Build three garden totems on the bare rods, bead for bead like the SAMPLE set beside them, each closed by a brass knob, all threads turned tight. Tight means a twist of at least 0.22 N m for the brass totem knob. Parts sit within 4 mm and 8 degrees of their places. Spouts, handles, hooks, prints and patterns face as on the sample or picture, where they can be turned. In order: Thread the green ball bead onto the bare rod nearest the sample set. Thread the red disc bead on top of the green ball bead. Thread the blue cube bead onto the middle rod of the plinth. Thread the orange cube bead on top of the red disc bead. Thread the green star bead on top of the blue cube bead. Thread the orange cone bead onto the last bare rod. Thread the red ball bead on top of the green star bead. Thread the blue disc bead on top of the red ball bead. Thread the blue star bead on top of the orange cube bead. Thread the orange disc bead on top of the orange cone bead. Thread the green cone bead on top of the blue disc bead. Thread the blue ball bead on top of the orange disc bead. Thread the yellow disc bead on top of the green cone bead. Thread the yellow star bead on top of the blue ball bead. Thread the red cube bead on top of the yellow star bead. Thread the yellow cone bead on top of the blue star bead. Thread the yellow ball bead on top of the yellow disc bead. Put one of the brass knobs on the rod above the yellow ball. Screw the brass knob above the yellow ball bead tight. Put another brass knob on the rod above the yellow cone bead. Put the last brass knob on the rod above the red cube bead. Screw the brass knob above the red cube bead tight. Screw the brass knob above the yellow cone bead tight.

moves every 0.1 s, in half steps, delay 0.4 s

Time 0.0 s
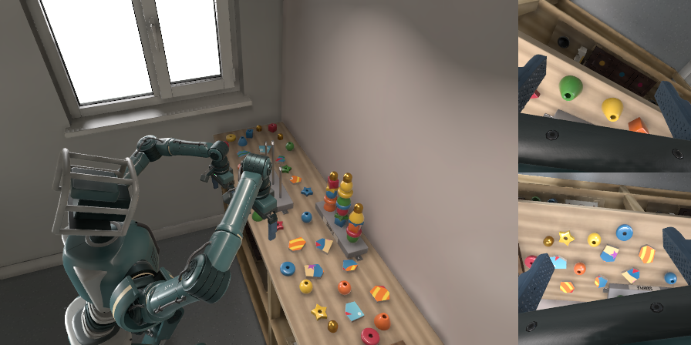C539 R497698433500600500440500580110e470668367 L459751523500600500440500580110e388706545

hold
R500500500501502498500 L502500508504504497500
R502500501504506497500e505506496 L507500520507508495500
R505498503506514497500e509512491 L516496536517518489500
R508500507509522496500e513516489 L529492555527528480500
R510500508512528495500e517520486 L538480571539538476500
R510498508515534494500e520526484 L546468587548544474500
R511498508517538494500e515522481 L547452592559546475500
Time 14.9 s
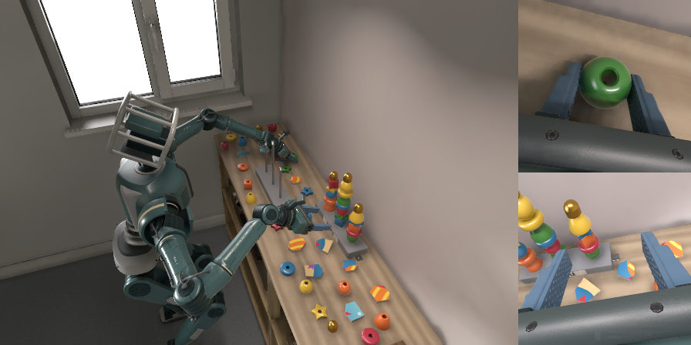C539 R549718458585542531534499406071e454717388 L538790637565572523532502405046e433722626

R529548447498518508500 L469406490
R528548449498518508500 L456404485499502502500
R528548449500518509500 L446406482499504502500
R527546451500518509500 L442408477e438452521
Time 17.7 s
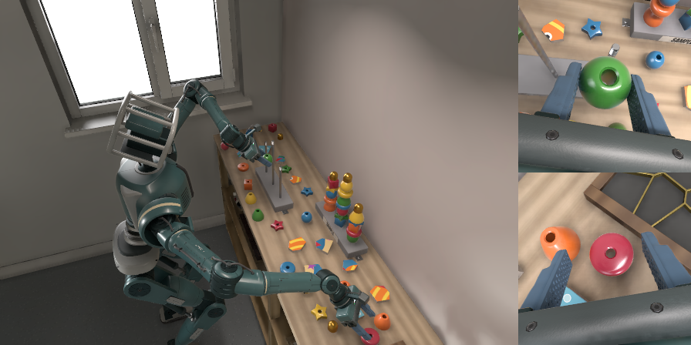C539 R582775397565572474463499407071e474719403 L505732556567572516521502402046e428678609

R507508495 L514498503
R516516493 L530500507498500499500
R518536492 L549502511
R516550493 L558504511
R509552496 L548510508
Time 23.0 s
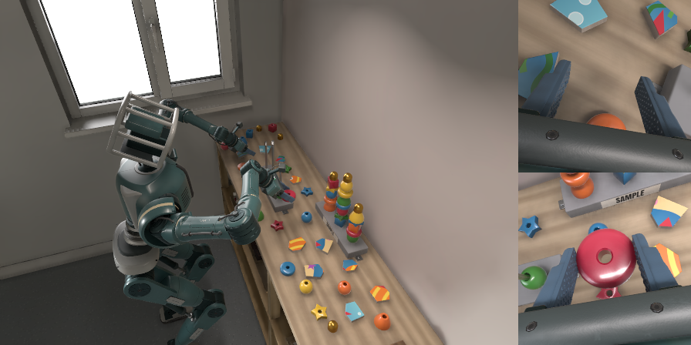C539 R525742516567572518526500403054e486695432 L481774636556572540557501418066e382718644

R459476575500488500500e497482564 L490504609500484500500
R462480568501488498500e495486559 L492504603500484500500
R468482558503490499500e494490549 L492502594500486500500
R477488542502494501500 L493502567
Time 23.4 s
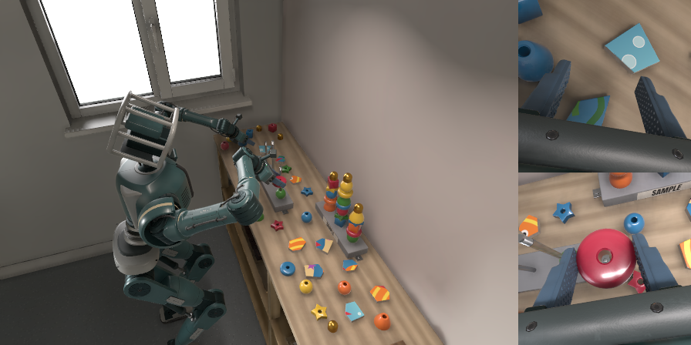C539 R516737532565572523534499406054e487689445 L478775659552572546566502425066e377720643

R487492527500496500500 L495500543501494498500
R494496511 L498500520
hold
hold
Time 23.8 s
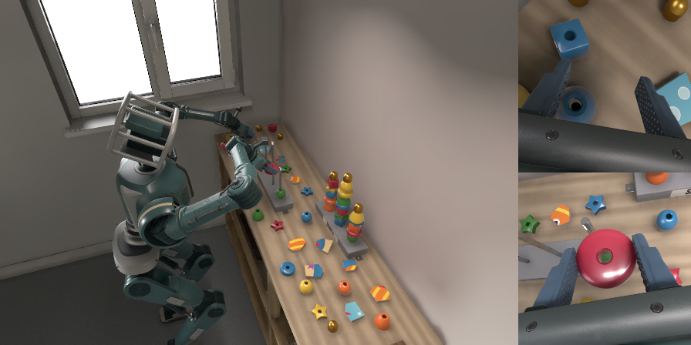C539 R509733547564572528541499409054e486686458 L477777681546572551573502432066e379720644

R500500500
hold
hold
R513500505
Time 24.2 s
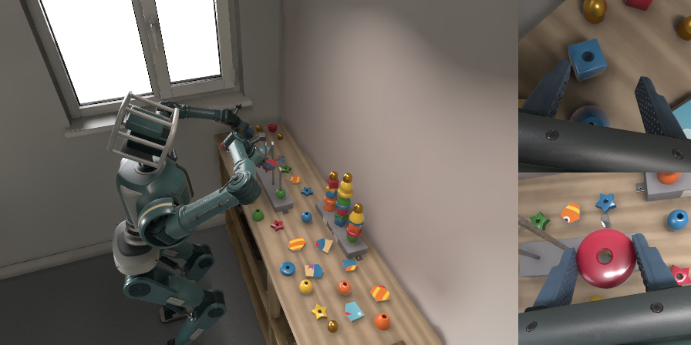C539 R507732550563572529543499410054e486685461 L476777687545572553575501434066e379720644

R528498511
R546498521
R555500524
R547506522
R530512512
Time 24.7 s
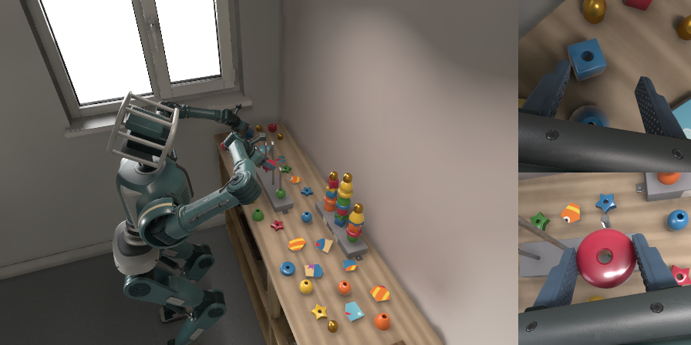C539 R507732550563572530543499410054e486686461 L476777687545572553575501434066e379720644

R513516505
R504518502
R499520502
R498522499
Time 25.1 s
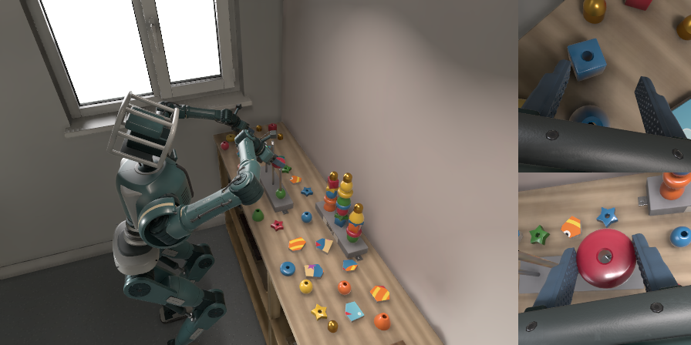C539 R518732555563572529543499410054e488689464 L476777687545572553575501434066e379720644

R498526499
R500534500e504508505
R500546500e506512506
R500556500
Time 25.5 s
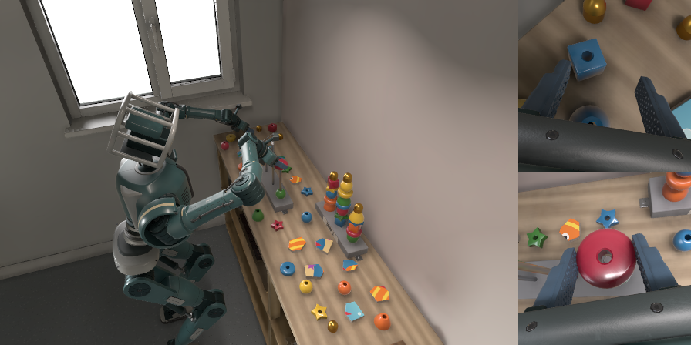C539 R520736556563572530543499410054e489691465 L476777687545572553575501434066e379720644

R498570499
R498580499
R498580499
R500570500
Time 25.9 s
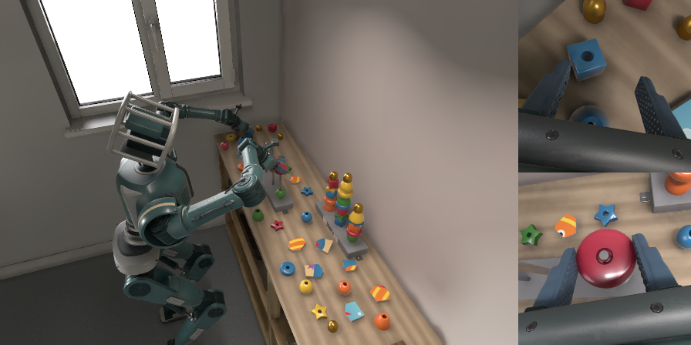C539 R520742556563572529543499410054e490693465 L476777687545572553575501434066e379720644

R500552500e505522512
R500536500
R500522500
R500514500500500500515
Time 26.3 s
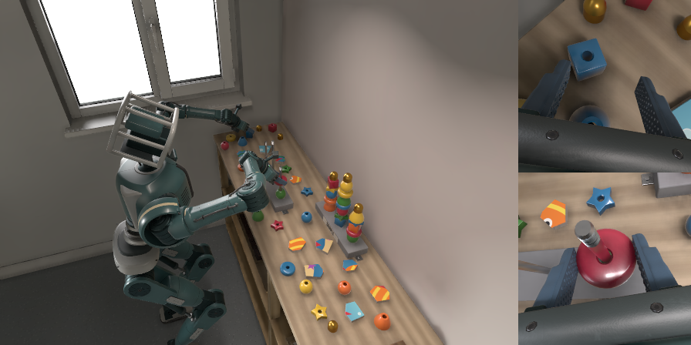C539 R520757555563572529543499410054e492701467 L476777687545572553575501434066e379720644

R500506500
hold
hold
hold
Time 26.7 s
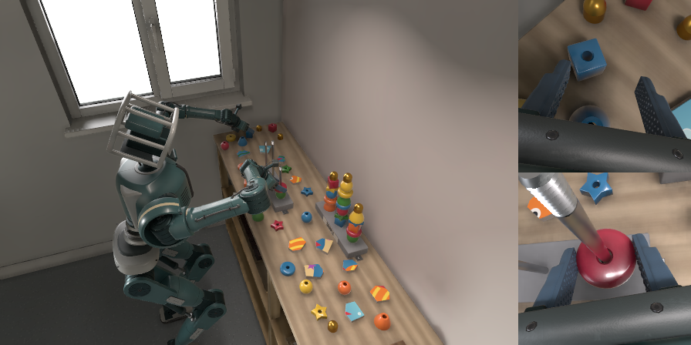C539 R520768556563572529543499410054e493705469 L476777687545572553575501434066e379720644

hold
R495496497 L500502512
R488490493 L500506525
R478480490 L502514538
R472470485 L502524542499502502500
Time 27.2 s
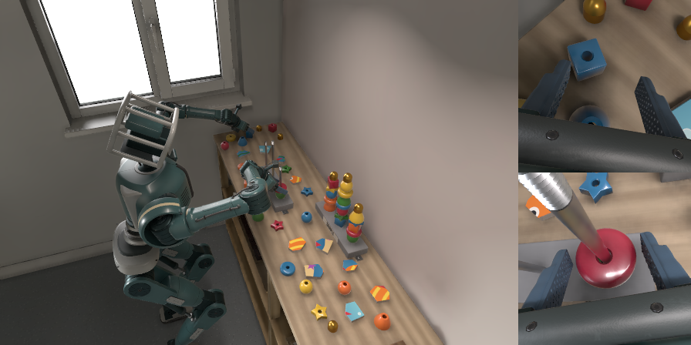C539 R520768556563571529543499410069e494705469 L476777687545572553575501434066e379720644

R464462478 L504532534
R463460468 L506534522
R473462453e492468457 L508532511
R489468437e493472439 L508526507
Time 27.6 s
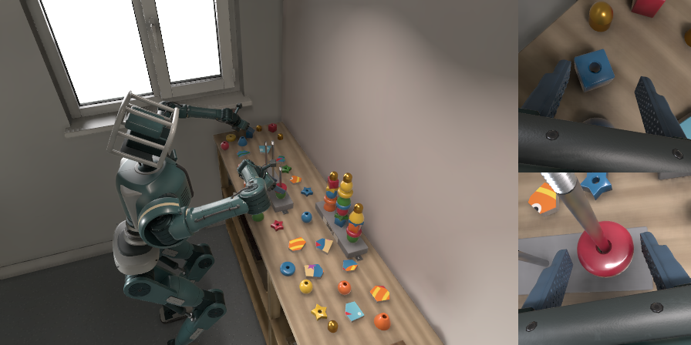C539 R516766554563572530543499410069e493704468 L476779692545572553575501434066e381720644

R499476427e493482425 L504520505
R506482426e492492423 L503514504500500500460
R511488435e491496429 L501510503500500500460
R511492447 L500506500500500500460
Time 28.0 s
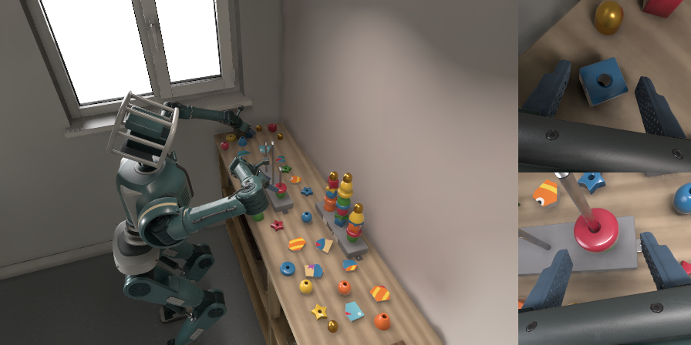C539 R510758546564571530543499410069e492698462 L478786697545573552574502433066e386721644

R509494464 L500502500500500500460
R505498478 L500502500500500500490
R503500490 L500502500500500500490
L500502500500500500490
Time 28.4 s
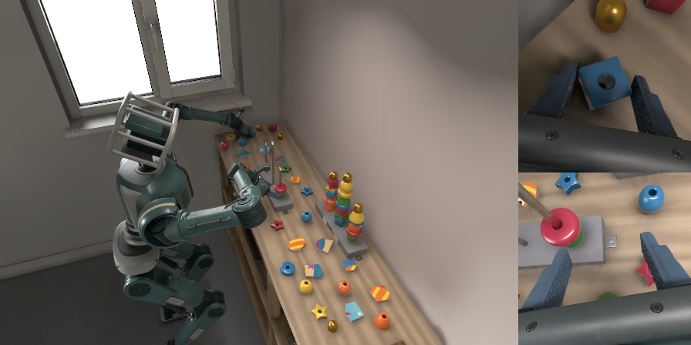C539 R511754532563572530543499410069e490695446 L478788697545573552574502433051e388722644

hold
hold
L501494498
L500482496
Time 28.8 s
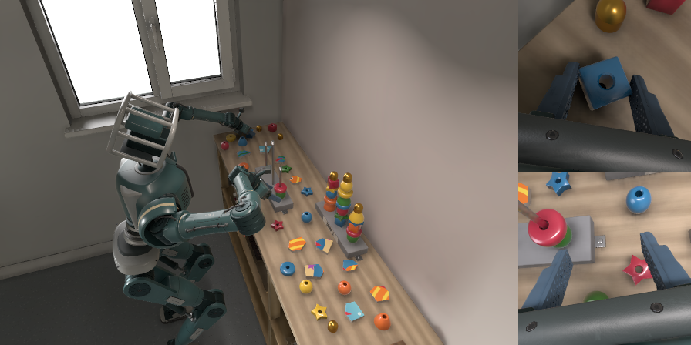C539 R512754528563572530543499410069e489696440 L478788697545573552574502433050e388722644

L505462487
L509448475
L515444465
L514450462
L509456475
L504460489
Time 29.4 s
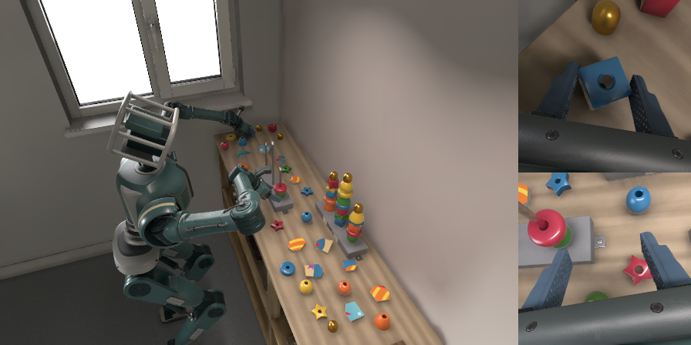C539 R512754528563572529543499410069e489696440 L479784695545573552574502433050e386721644

L501446485
L506430469500502500500
L510428440500508500500
L514436416500512500500
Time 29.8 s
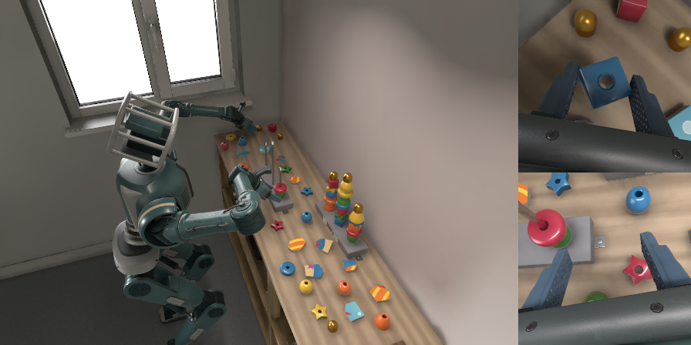C539 R512754528563572529543499410069e489696440 L481774689545573552574502433050e385719644

L515446403500514500500
L517454398500514500500e501484498
L518458396500514500500e508478498
L518458396500514500500
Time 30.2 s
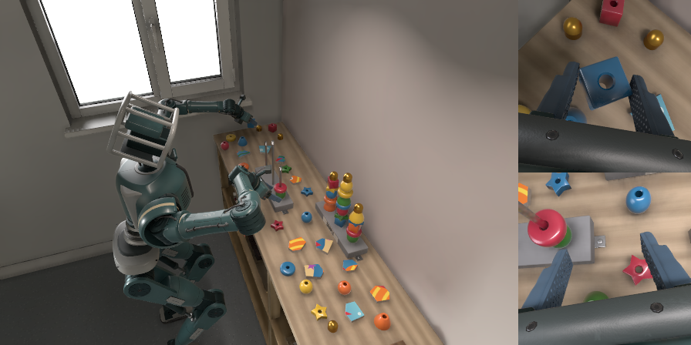C539 R512754528563572529543499410069e489696440 L483760680547573550572501431050e383717643

L518458396500514500500
L518456396500514500500
L517456395500514500500
L517456395500514500500e535464490
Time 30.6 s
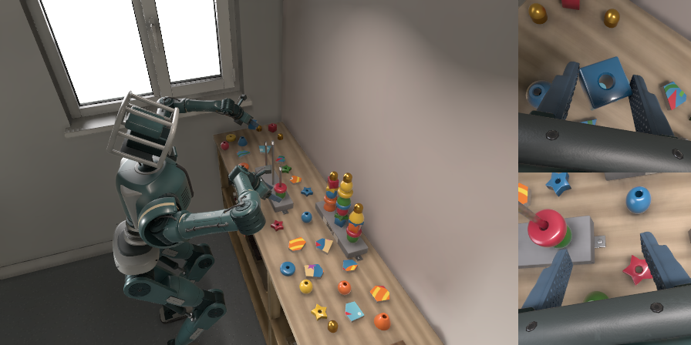C539 R512754528563572529543499410069e489696440 L486750659552572546565501424050e382714643

L517458395500514500500e539458487
L517456398499514502500
L517456398499514502500
L518456396500514500500
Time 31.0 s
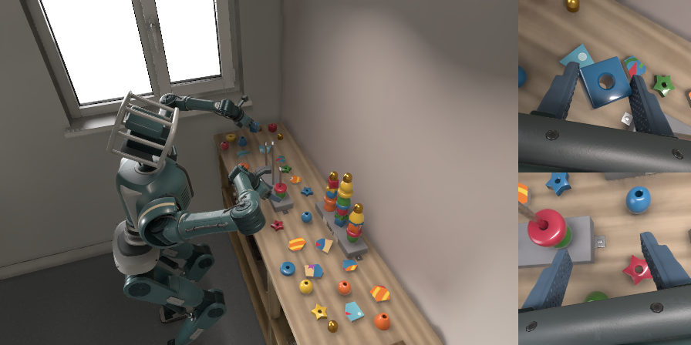C539 R512754528563572529543499410069e489696440 L489742640556572541558502419050e388710642

L517456395501514498500e548454471
L517456395498514499500e548452467
L517458395500514500500e550454463
L517458398500514500500e552456460
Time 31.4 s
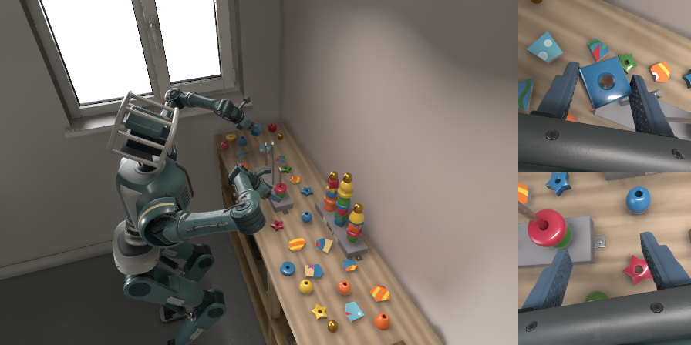C539 R512754528563572529543499410069e489696440 L492733618559573535550502413050e397701639

L517460402500514500500e546458457
L515462410498512499500
L510472432500510500500
L505480457500506500500
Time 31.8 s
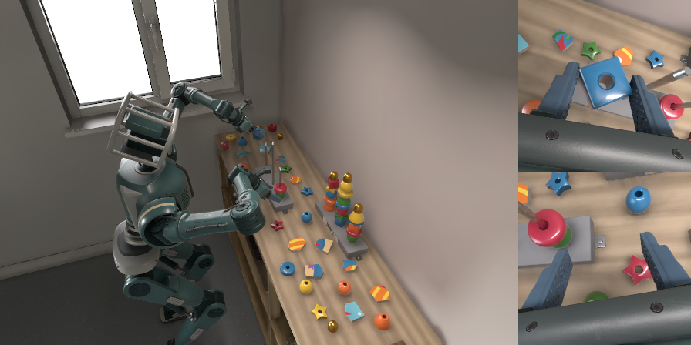C539 R512754528563572529543499410069e489696440 L496723594563572528539502408050e407692632

L503490481
hold
hold
hold
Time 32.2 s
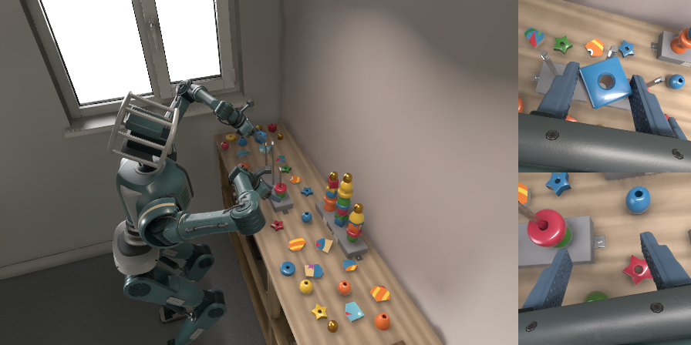C539 R512754528563572529543499410069e489696440 L499717578565572524533501406050e416684623

L512500507
L528498511
R500500500 L548496517500502500500
L557496520
L548502517
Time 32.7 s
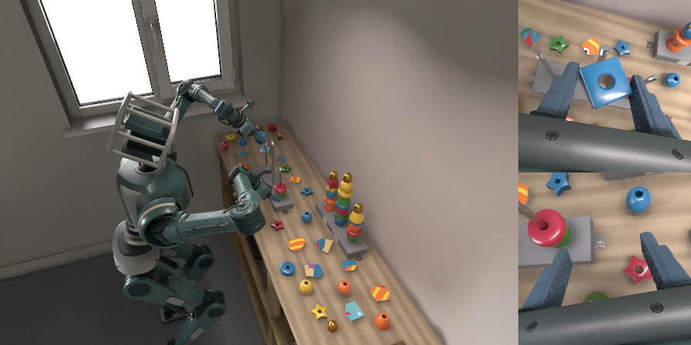C539 R512754528563572529543499410069e489696440 L499715576565572523532501405050e417683622

L531510510
L513516505
L504518502
L500522500e497502505
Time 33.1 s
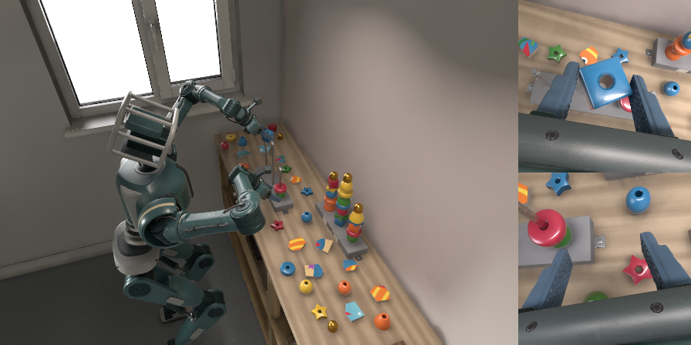C539 R512754528563572529543499410069e489696440 L508715579565573522531501405050e421685621

L500522500
L498526499
L498536499
L500546500
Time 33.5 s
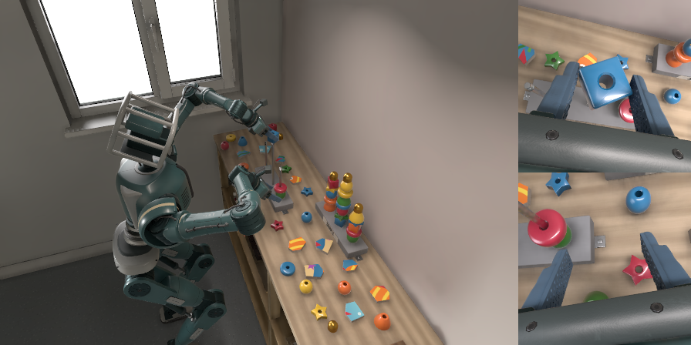C539 R512754528563572529543499410069e489696440 L512718580565572522531501405050e423687621

L500558500
L500572500
L500584500
L499588502e511530508
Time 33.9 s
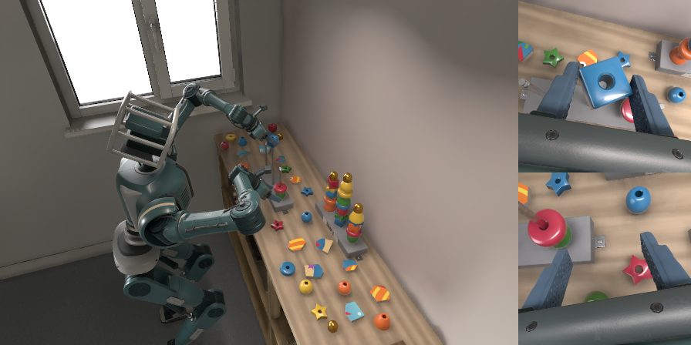C539 R512754528563572529543499410069e489696440 L512724580565572522531501405050e423688621

L500588500e512530507
L498588499e515536506
L500588500e516538504
L500588500e517538502
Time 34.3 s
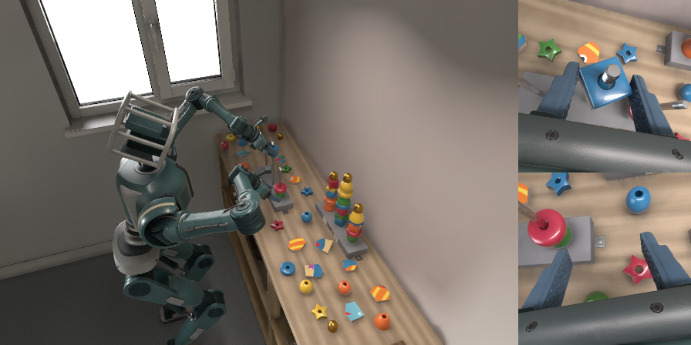C539 R512754528563572529543499410069e489696440 L512738580565572522531501405050e426694623

L500586500e518538501
L500580500
L500570500
L500554500
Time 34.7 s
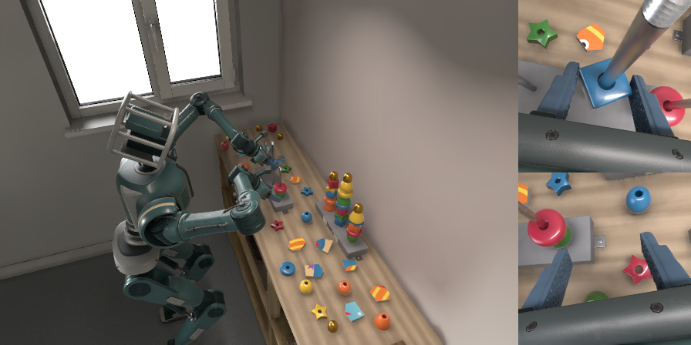C539 R512754528563572529543499410069e489696440 L512757580565572522531501405050e429701624

L500538500
L500522500
L500514500500500500520
L500508500
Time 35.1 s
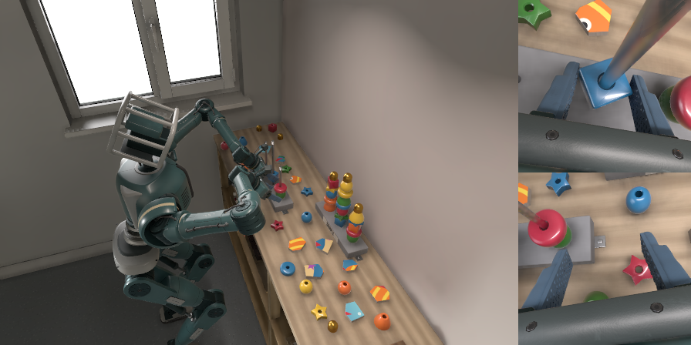C539 R512754528563572529543499410069e489696440 L512774580565572522531501405050e432709624

hold
hold
hold
hold
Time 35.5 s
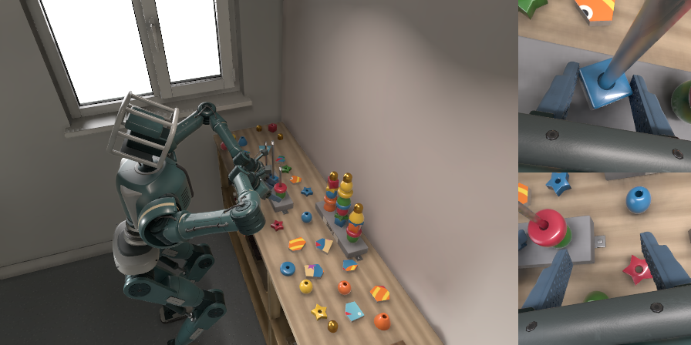C539 R512754528563572529543499410069e489696440 L511779580566572522531501405055e434713624

R496502507500496500500 L489490496
R490506518500492500500 L476478494e487480507
R480512532500482500500 L458462489e482472508
R472516546500472500500 L445452492e471472516
R466518557500466500500 L438454518e445476534
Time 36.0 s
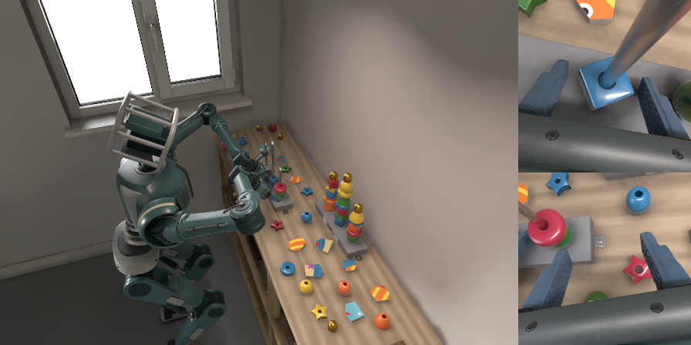C539 R512754528563572529543499410069e489696440 L512780580566572522531501405070e434713624

R465520560500464500483 L439464553e416482550
R464522562500464500500 L446478582e396498557
R464522562500464500500 L451486597e386514554
R462522561500464500500 L457492604500502500500e375522548
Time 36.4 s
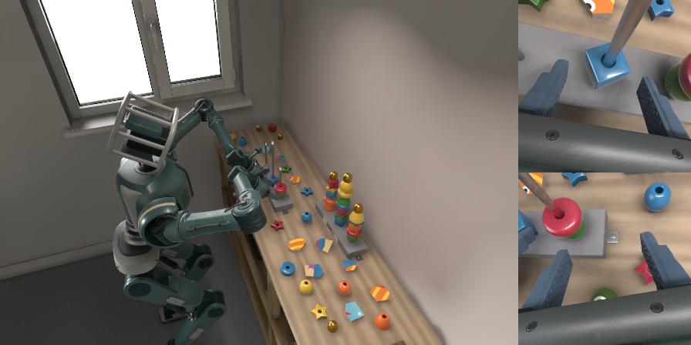C539 R508756534559572537554499416069e490697443 L504773578566572522531501405070e430709626

R462522561500464500500 L457494607e376526535
R462522561500462500500 L458494605
R462522561502462501500 L458492605
R463522559502464501500e503512540 L458494600
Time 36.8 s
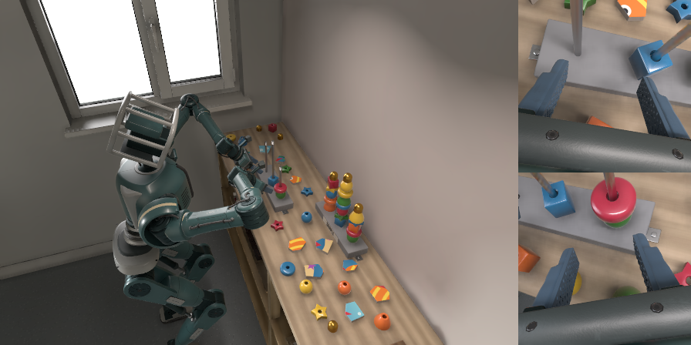C539 R501760547548572550573499432052e492700449 L492767593566572522531501405070e410708637

R463520559500464500500 L462494591
R463520559500464500500 L472496567
R463522559500464500500 L483498543
R466522557500466500500e494504549 L493498521
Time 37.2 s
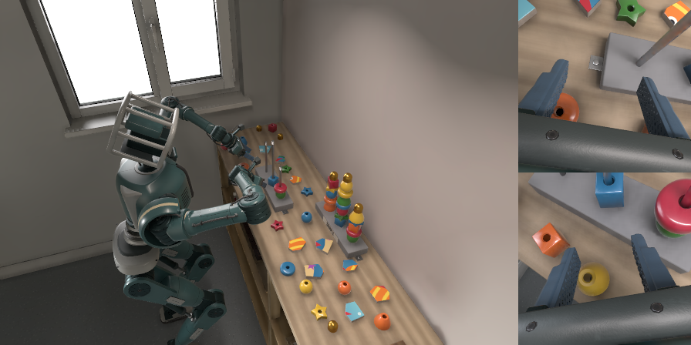C539 R494765560533572561589499454052e494703457 L483766615566572521530501405070e384715643

R468518551500468500500e492504548
R475512537502476501500e493502533
R486508522502486501500
R494504511
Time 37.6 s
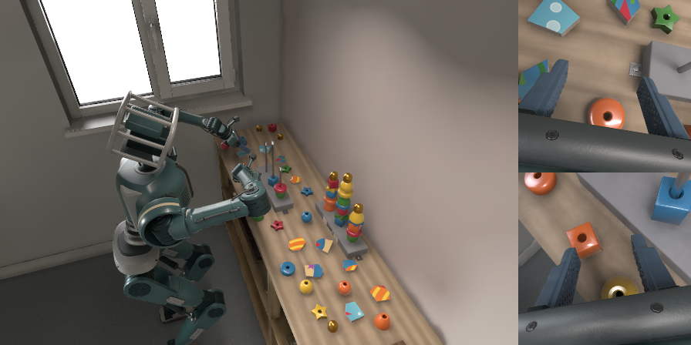C539 R486770573516572567598499478052e494705467 L477765630566573521530501405070e370721643

R498500504500498500500
hold
hold
hold
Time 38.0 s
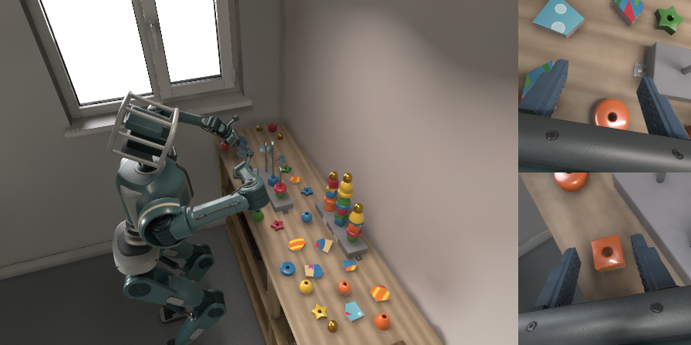C539 R481773581504572569600499496052e493706474 L477765631565573521530501405070e370722643

hold
R501508507 L503502499500502500500
R499518513 L507502499500504500500
R499536515 L514504496500508500500
R500548512 L519504494500512500500
